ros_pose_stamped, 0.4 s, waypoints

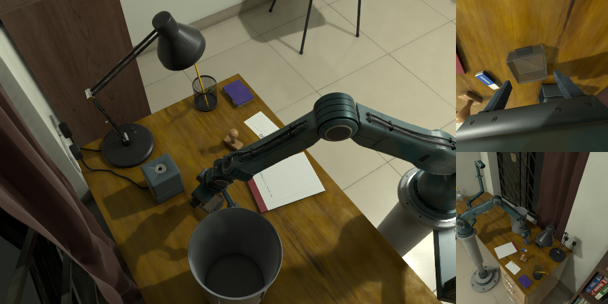R 594 66 51, 30 -16 -94, 46 89 0, 87. Camera 407 550 1064, 13 -53 -84, -98 -22 -1
pose: {position: {x: 0.5940, y: 0.0665, z: 0.0510}, orientation: {x: 0.235, y: 0.956, z: -0.041, w: 0.169}}
gripper: {position: 0.0870}

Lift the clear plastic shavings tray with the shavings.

pose: {position: {x: 0.5916, y: 0.0660, z: 0.0289}, orientation: {x: 0.242, y: 0.955, z: -0.042, w: 0.168}}
